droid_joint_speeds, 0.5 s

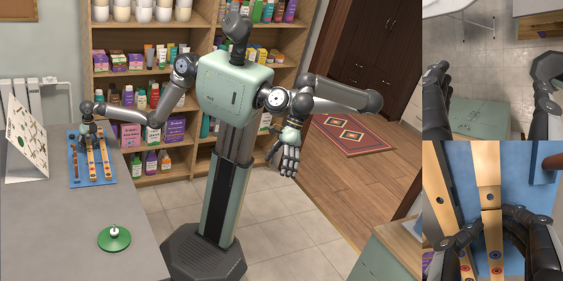R joints 10 14 65 79 -27 -97 -2, 316 -653 882, 0 0 -100, 79 -61 0, 24, tips 0 -22 145, 23 21 146, 0 20 147, -23 20 146. L joints 39 111 2 144 -84 24 -168, 360 391 1350, 42 3 -91, -59 -75 -29, 126, tips 0 76 145, 23 -74 147, 0 -74 147, -23 -74 147. Torso joints 916. Base. Camera 1455 697 2151, -73 -39 -56, -55 82 14

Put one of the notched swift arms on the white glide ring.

[0.19, -0.28, 0.09, 0.71, -0.04, -0.26, -0.10, 0.92, 0.000, 0.000, 0.000, 0.000, 0.000, 0.000, 0.000, -0.001, -0.002, 0.000, 0.000, 0.000, 0.00, 0.00, 0.00, 0.00, 0.00, 0.00, 0.00, 0.00, 0.000, 0.000, 0.000, 0.000, 0.000, 0.000, 0.000, 0.000, 0.000, 0.000, 0.000, 0.000, 0.000, 0.000, 0.000, 0.000]
